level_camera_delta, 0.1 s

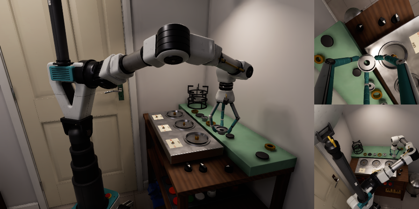R 308 401 780, 1 100 0, -67 0 74, 54, tips 0 -33 199, 30 17 199, -29 17 199. Base. Camera 1335, -1 32 95, 100 3 0

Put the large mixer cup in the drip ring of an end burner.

R435500519500500501485t500510498i485491496m515491497 B500500500
